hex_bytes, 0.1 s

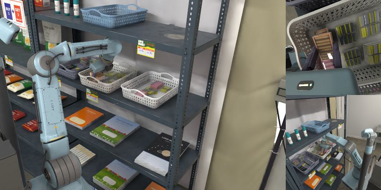R -189 516 1243, -35 86 37, 63 -8 77, 39. Base. Camera 574, 2 45 89, 100 -5 0

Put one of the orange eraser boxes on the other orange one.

80A7ED81F8507847CC98F800800800
